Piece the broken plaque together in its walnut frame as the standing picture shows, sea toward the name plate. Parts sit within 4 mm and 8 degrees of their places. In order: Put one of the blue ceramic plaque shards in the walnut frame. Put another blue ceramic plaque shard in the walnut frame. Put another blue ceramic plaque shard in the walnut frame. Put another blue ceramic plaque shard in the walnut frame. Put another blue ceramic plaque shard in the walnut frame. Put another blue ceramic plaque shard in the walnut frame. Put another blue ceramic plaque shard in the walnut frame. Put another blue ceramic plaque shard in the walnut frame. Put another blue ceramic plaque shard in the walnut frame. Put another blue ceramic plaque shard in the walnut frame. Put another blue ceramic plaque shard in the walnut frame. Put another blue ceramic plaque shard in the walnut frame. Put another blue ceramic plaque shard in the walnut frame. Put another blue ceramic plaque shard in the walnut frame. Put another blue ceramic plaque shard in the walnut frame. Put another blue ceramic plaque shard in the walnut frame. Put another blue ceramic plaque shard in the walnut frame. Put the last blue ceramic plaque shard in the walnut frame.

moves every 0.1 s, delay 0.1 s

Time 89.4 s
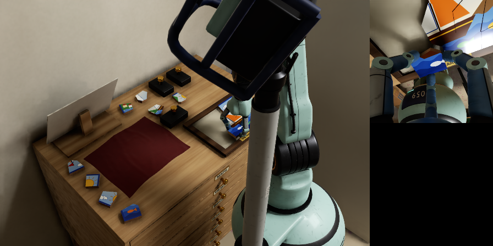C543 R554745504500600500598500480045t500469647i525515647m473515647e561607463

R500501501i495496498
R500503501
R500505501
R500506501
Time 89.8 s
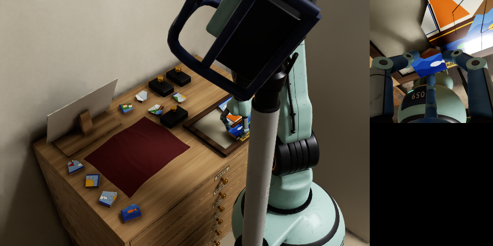C543 R554746504500600500598500480045t500469647i525514647m473515647e561607464

R501504502
R501501503
hold
R500500500t500505498i497497499m506496498
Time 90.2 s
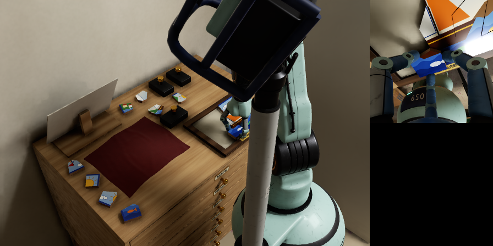C543 R554748505500600500598500480045t500469647i525514647m472515647e561608466

Rt500502500i499499500m502499500
Rt500499500i501501500m499501500
Rt500497500i503502500m497501500
Rt500496500i504503500m496502500
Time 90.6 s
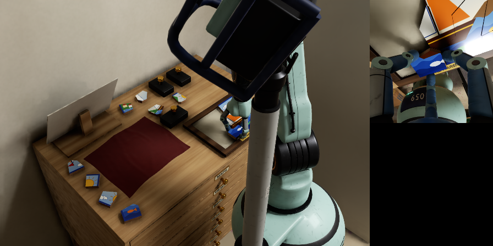C543 R554748505500600500598500481048t500467647i526515647m471516647e561608466

hold
Rm498501500
Ri502501500
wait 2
R500493500t500498500i503502500m499501500
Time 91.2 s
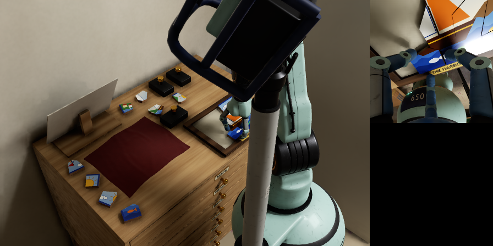C543 R554748505500600500598500481055t500464647i530517647m468517647e561608466

R500485501
R497476506500497500500t500499500i502501500m500501500
R492471513500494500500
R483473524500489500500
